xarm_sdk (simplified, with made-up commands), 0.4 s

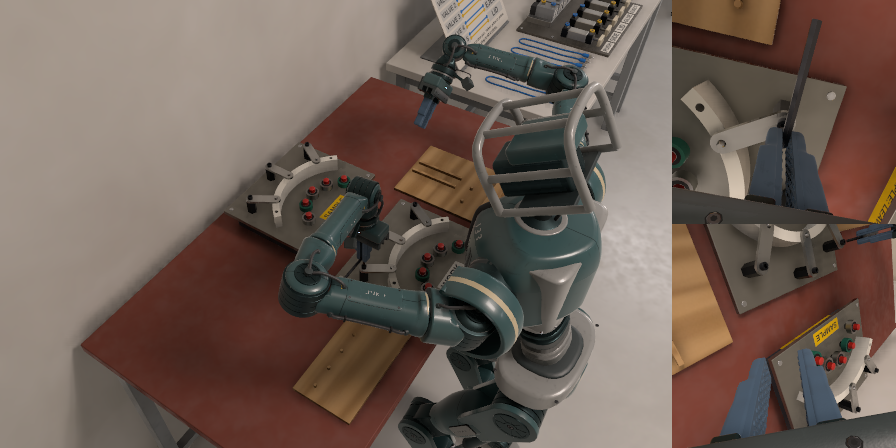R 462 -297 207, 0 71 -71, 1 71 71, 24. L 377 95 100, 0 1 -100, 100 3 0, 5. Base. Camera -159 873 1239, 42 -53 -74, -80 -59 -3
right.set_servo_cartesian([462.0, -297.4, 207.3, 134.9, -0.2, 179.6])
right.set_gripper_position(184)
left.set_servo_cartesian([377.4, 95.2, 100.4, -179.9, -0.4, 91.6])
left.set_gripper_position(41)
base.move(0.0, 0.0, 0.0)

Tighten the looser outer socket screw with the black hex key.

right.set_servo_cartesian([461.9, -297.2, 206.8, 134.9, -0.2, 179.6])
left.set_servo_cartesian([377.6, 95.5, 91.3, -180.0, -0.3, 91.7])
left.set_gripper_position(1)
base.move(-0.2, 0.1, 0.0)
